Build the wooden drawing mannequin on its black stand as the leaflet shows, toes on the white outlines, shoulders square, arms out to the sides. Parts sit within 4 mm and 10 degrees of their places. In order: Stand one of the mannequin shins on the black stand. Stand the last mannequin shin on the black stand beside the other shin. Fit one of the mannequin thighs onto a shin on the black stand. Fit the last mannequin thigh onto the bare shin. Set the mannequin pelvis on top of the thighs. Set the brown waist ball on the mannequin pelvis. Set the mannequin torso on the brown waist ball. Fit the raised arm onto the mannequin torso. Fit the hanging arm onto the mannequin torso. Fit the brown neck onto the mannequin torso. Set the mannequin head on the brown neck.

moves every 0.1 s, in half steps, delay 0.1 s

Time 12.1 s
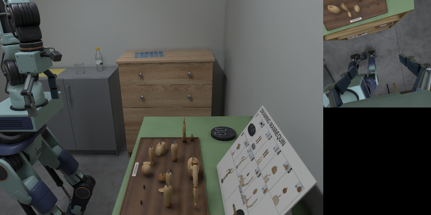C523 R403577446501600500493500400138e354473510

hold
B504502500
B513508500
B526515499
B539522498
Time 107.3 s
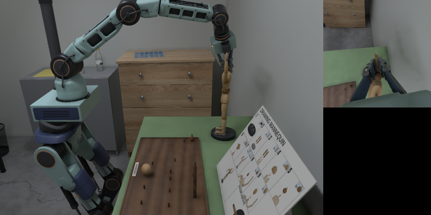C523 R573580551526588539596471503013e467511520

hold
hold
R499508503493500503500
R500516506486500503500
R502520510484500504500
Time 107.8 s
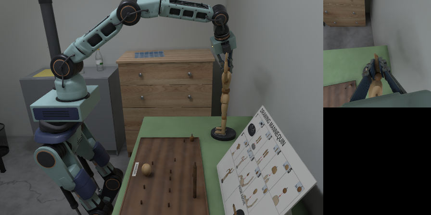C523 R573581552525590537596472504013e468511521

R503518507484500504500
R502516506486498503500
R502514506486500503500
R502508504
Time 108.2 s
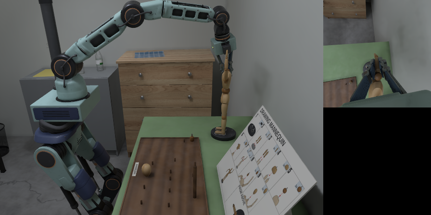C523 R573585553522594527597475507013e470514527

hold
R499500498
hold
hold
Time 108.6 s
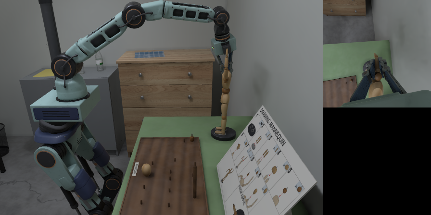C523 R574586554522595524597476507013e471515529

hold
R500500500500500500518
hold
hold
hold
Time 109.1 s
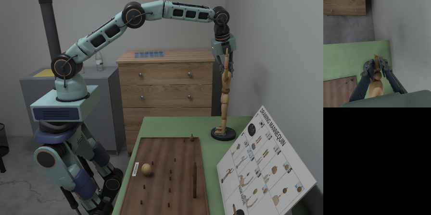C523 R574586554522595524597476507026e471515529

hold
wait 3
R493478494
R488454488
R484436483501506502500
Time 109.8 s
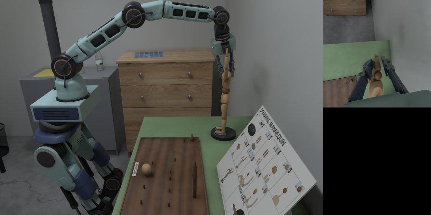C523 R573584553521595524597476507031e470514529

R478432479504512505503
R461432464507520506500
R440444449508528508504
R423474439508532510500
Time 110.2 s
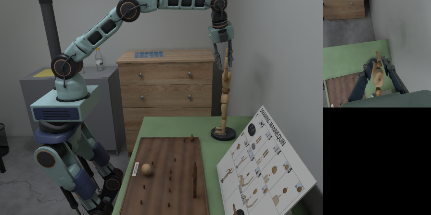C523 R568570548521594525598478498034e465507526

R418510439509532511500
R420540438509532511500e437448483
R424554443509532511504e447460487
R429568449509530511500e462474487
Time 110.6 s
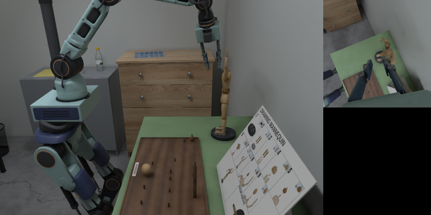C523 R551570534521594526595486473035e449492521

R437580452509530511500
R444590458509532511500
R454592467506528510500
R461598473503516507500
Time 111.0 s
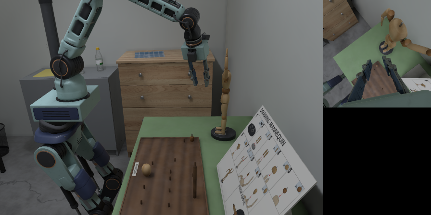C523 R538587524521594528587496451039e443488518

R469602476502506504503
R475604480501502502503
R478608483500500500500
R485608489
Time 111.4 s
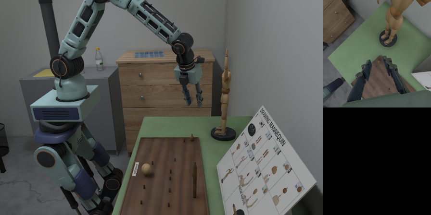C523 R531609518520594529583500444042e447492513

R490608491
R493600494
R495588498
R497564499
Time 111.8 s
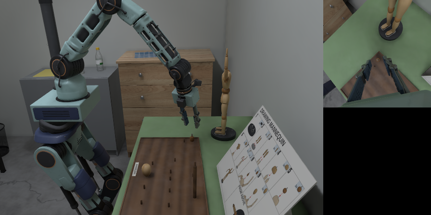C523 R528632516519594529583500444042e456502506

R500542500
R500520500
hold
hold
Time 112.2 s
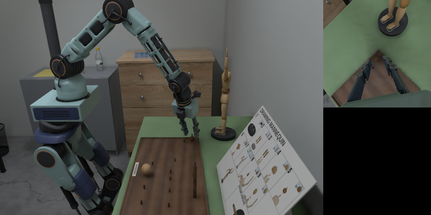C523 R528643516519594529583500444042e460508503

hold
hold
R504514505
R508526510
R508528510
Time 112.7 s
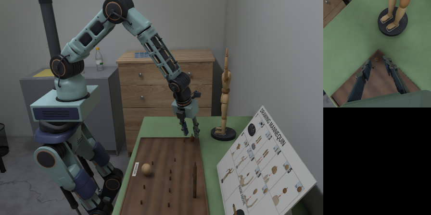C523 R528644516520594528583500444042e461508503

R505522507
R502512504
hold
R502500499
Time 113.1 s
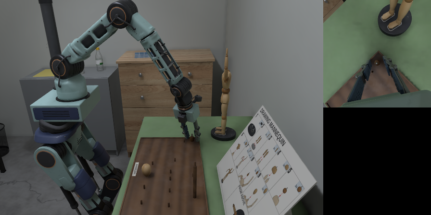C523 R529648518519594528583500444042e464512502

R500500500500500500460
R500500500500500500460
R500500500500500500460
R500500500500500500466
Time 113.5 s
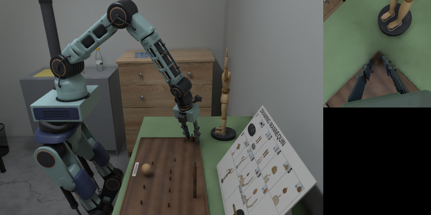C523 R529649518520594528583500444033e464512502

hold
hold
hold
hold
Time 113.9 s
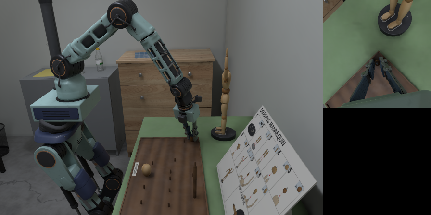C523 R529648518520594528583500444018e464512502

R500478500e493484514
R500454500
R500430500
R500416500
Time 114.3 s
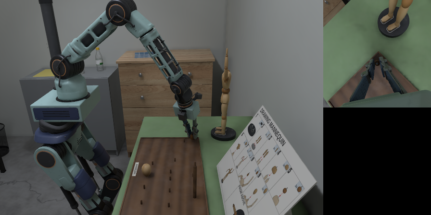C523 R529644518520594528583500444018e462509504

R502404499501498502500
R503398501
R505394502
R506394504500498500500
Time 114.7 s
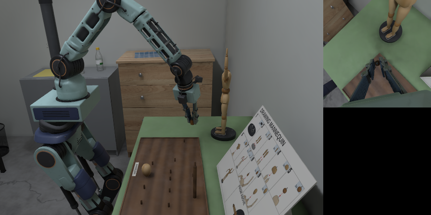C523 R530624518519594529583500444018e453498509

R508396503
R510396502501498502500
R512396504501498502500
R516398507
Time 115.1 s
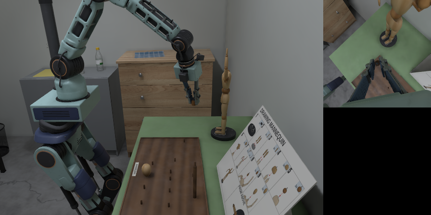C523 R531601519519594529584500445018e444489514

R521398509500498500500
R526398511
R535402511501498502500
R545408516
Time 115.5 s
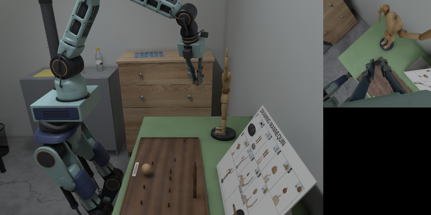C523 R535578521518594529584500446018e440486517

R561430522502498499500
R579446528502498499500
R593468535
R597488536502498499500
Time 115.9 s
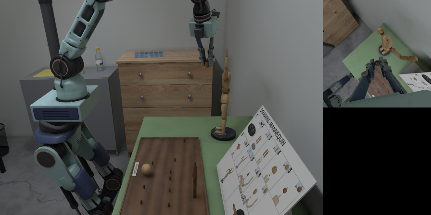C523 R547561525517594530585501448018e449492518

R589500532
R576508527
R549520519
R524528510
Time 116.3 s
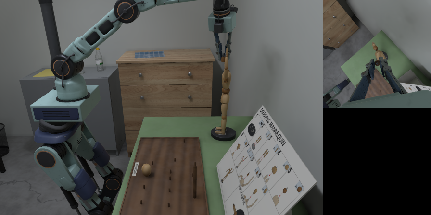C523 R565559532516594530586502449018e468512520

R510520502
hold
R502504499
hold
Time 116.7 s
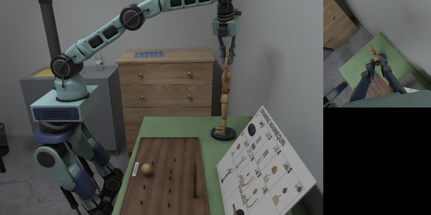C523 R569563534517594531586501449018e471516520

hold
hold
hold
R498514501499500498500
R498526501
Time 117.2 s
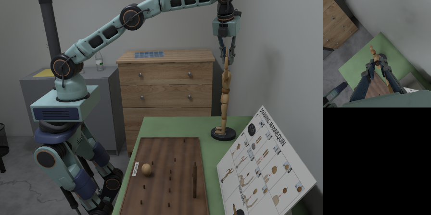C523 R569564534517594531586501449018e471516520

R498526501499500498500
R500520500
hold
R500502500
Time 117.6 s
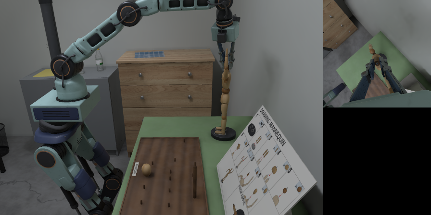C523 R568569534518594530586500449018e469512520

R500500500
hold
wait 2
R500506500
R500510500
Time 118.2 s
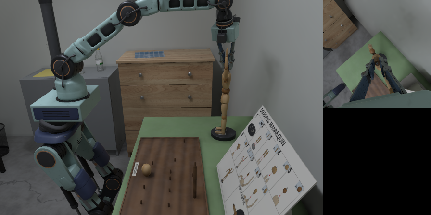C523 R568569534518594530586500449018e469512520

R500512500
R500510500
R500506500
hold
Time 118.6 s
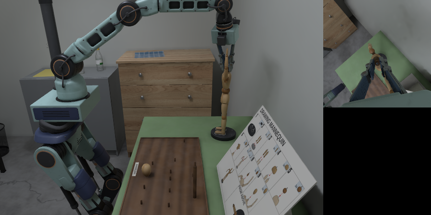C523 R568571534518594530586500449018e468512520

hold
R500500500500500500519
hold
hold
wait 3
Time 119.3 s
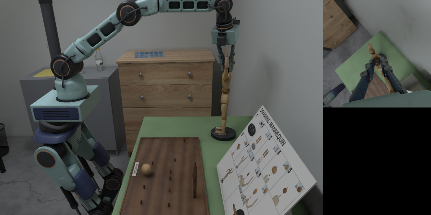C523 R568572534518594530586500449027e468512520

hold
hold
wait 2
R494476492
R489448483
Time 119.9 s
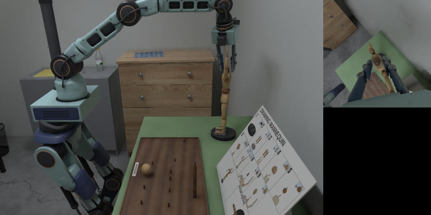C523 R568571534518594530586500449037e468512520

R483422475500502500500
R476410469500504500503
R470404465500504500500
R463404463500504500500
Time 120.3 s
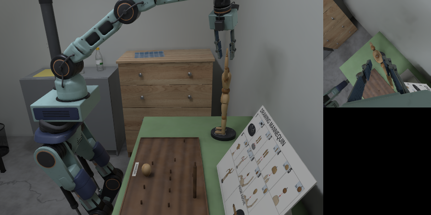C523 R564554528519594530585500447040e466510518

R456412462
R445424460499502503503
R435454464499504503500
R429482469e413414504
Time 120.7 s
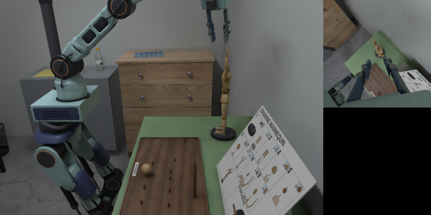C523 R554536519519594529583500445043e462505515

R424506473500502500500
R420534475500502500500
R415556472501504502503
R416564470499504503500
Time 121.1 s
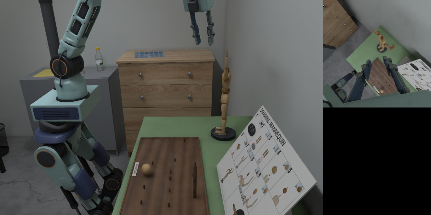C523 R537540513520594529582499443045e441487516

R418566463499504503500
R423568454499506503500
R428568447499508503503
R435566442499506503500
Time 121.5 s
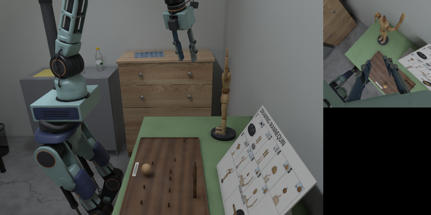C523 R521554504521594527580500439048e426479517

R440566438500506500500
R440566434500508500500
R440564434498508501503
R442564433499508503500
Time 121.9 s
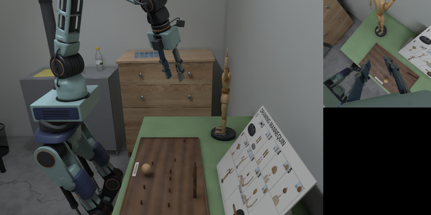C523 R508568490523594526576499435051e420477516

R443564435499508503500
R442566433498508501500
R443566435500508500503
R443568435500508500500
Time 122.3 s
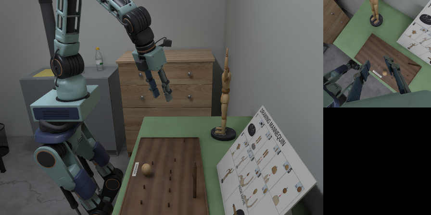C523 R495582476524594525572500431054e419478512

R446574438498508501500
R451578444498508501500
R457584448500508500500
R462592455500506500500
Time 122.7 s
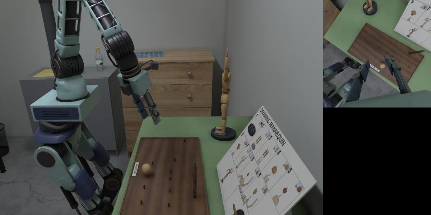C523 R484599462526594523568500427055e422481503

R467598462498506501503
R475598471
R480600478
R489594485
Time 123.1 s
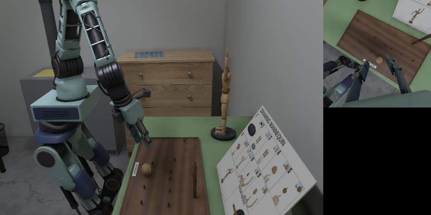C523 R478620455526594523566500425058e427488491

R494578492e524540458
R497554497e517530473
R499534498e510518483
R499514498e503508492
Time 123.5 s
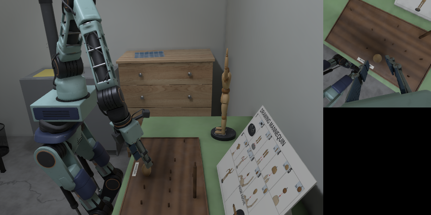C523 R477636453526594522566500425058e432497481

hold
hold
hold
hold
R504514505
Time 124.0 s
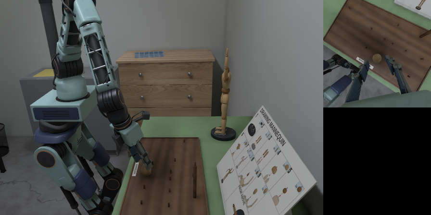C523 R477636453526594522566499424058e432498480

R510530509
R510538509
R510536509
R508530508
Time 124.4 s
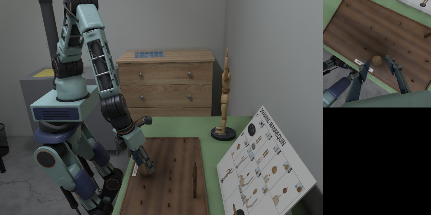C523 R478643454526594522566500425058e434501477

R507522506
hold
hold
R500500500500498500460
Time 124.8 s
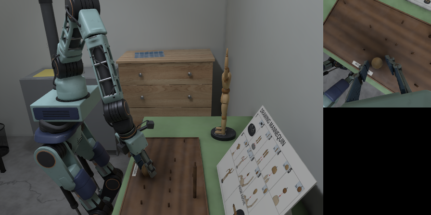C523 R479647455526594522566500424058e436504475

R500500500500498500460
R500500500500500500460
R498500501500500500460
R500500500500500500464
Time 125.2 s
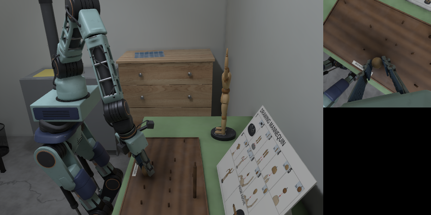C523 R479646455526594522566500425033e436504475

R500500500
hold
hold
R500478500
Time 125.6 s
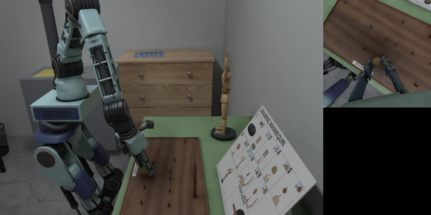C523 R479646455526594522566500425032e436504475

R502452504
R510430513
R522422528
R539426547
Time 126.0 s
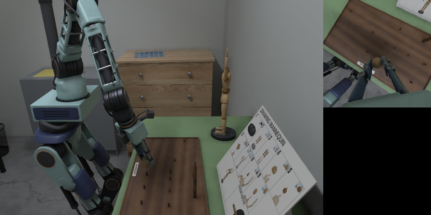C523 R481635457526594522566499425032e434498481

R553432565500498500500
R558438571
R558438571
R559438571
